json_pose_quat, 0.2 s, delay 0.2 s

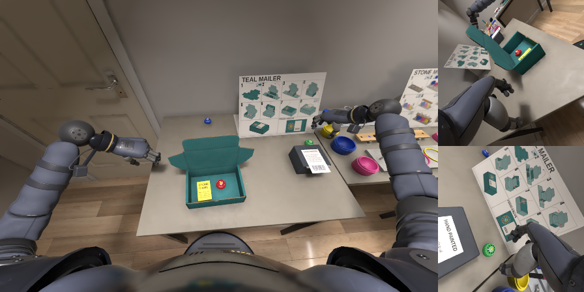R 592 -479 107, 10 -14 -98, 80 59 0, 58, tips 15 10 124, 23 83 125, 6 83 125, -10 40 66, -21 39 60. L 417 281 114, 14 1 -99, -11 99 -1, 58, tips 15 -10 125, 24 -83 125, 6 -83 125, -10 -40 66, -22 -39 60. Base. Head 0 53. Camera 125 0 605, 60 0 -80, 0 -100 0
{"right": {"position": [0.592, -0.479, 0.107], "rotation": [0.078, 0.448, 0.890, -0.040], "gripper": 0.058, "thumb": [0.015, 0.010, 0.124], "index": [0.023, 0.083, 0.125], "middle": [0.006, 0.083, 0.125], "ring": [-0.010, 0.040, 0.066], "little": [-0.021, 0.039, 0.060]}, "left": {"position": [0.417, 0.281, 0.114], "rotation": [0.070, -0.057, 0.996, 0.001], "gripper": 0.058, "thumb": [0.015, -0.010, 0.125], "index": [0.024, -0.083, 0.125], "middle": [0.006, -0.083, 0.125], "ring": [-0.010, -0.040, 0.066], "little": [-0.022, -0.039, 0.060]}, "base": [0.000, 0.000, 0.000], "head": [0.000, 0.921]}

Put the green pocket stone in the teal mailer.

{"right": {"position": [0.592, -0.472, 0.088], "rotation": [0.070, 0.381, 0.921, -0.028]}, "left": {"thumb": [0.015, -0.011, 0.125], "index": [0.024, -0.084, 0.125], "ring": [-0.010, -0.040, 0.065], "little": [-0.021, -0.039, 0.060]}, "head": [0.001, 0.920]}
